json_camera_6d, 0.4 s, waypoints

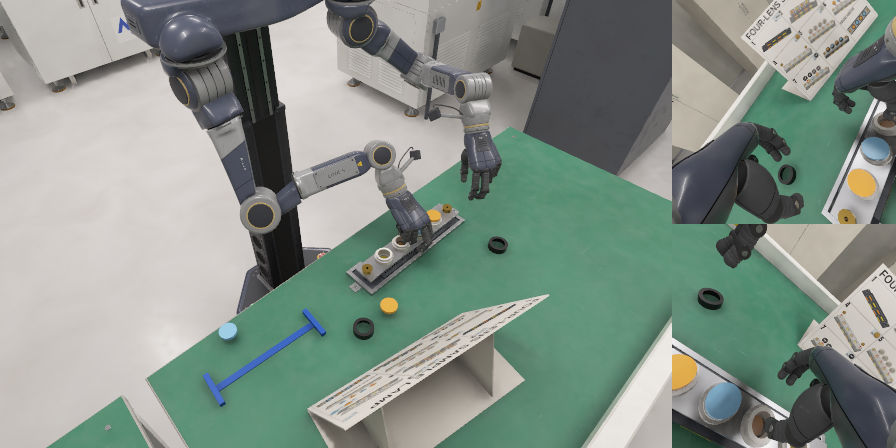R 191 36 1101, 3 69 72, 66 53 -53, 51, tips 15 14 124, 24 80 125, 6 80 125, -10 40 66, -21 39 59. L 336 -95 1098, 3 69 72, -20 -71 68, 51, tips 15 -14 124, 24 -80 125, 6 -80 125, -10 -40 66, -21 -39 60. Base. Camera 906, -3 -69 -72
{"right": {"position": [0.191, 0.036, 1.101], "rotation": [0.747, -0.494, 0.444, 0.664, 0.527, -0.530], "gripper": 0.051, "thumb": [0.015, 0.014, 0.124], "index": [0.024, 0.080, 0.125], "middle": [0.006, 0.080, 0.125], "ring": [-0.010, 0.040, 0.066], "little": [-0.021, 0.039, 0.059]}, "left": {"position": [0.336, -0.095, 1.098], "rotation": [-0.980, 0.164, -0.117, -0.199, -0.706, 0.679], "gripper": 0.051, "thumb": [0.015, -0.014, 0.124], "index": [0.024, -0.080, 0.125], "middle": [0.006, -0.080, 0.125], "ring": [-0.010, -0.040, 0.066], "little": [-0.021, -0.039, 0.060]}, "base": [0.000, 0.000, 0.000]}

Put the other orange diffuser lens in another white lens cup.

{"right": {"position": [0.131, 0.151, 1.007], "rotation": [0.747, -0.493, 0.446, 0.664, 0.527, -0.531], "gripper": 0.052, "thumb": [0.015, 0.014, 0.124], "index": [0.024, 0.080, 0.125], "middle": [0.006, 0.080, 0.125], "ring": [-0.010, 0.041, 0.066], "little": [-0.021, 0.040, 0.059]}, "left": {"position": [0.336, -0.095, 1.098], "rotation": [-0.979, 0.164, -0.117, -0.199, -0.706, 0.679], "gripper": 0.051, "thumb": [0.015, -0.015, 0.124], "index": [0.024, -0.080, 0.125], "middle": [0.006, -0.080, 0.125], "ring": [-0.010, -0.040, 0.066], "little": [-0.021, -0.039, 0.060]}, "base": [0.000, 0.000, 0.000]}
